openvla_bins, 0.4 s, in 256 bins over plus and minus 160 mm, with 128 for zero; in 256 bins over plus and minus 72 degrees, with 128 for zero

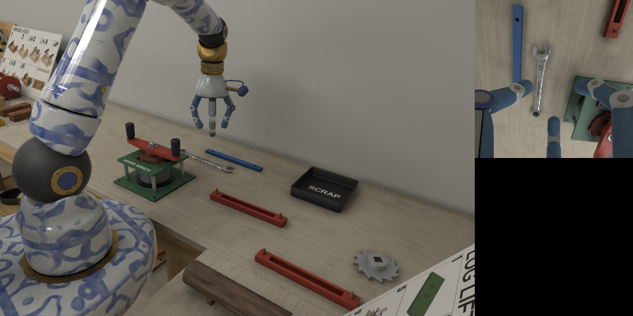R -70 -88 988, -4 89 46, -83 23 -51, 59, tips 0 -38 146, 32 19 147, -33 19 147. Base. Camera 517, 3 -89 -46

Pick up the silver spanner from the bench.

124 150 157 129 106 117 107 128 128 128 128 128 128 128 128 128 128 128 128
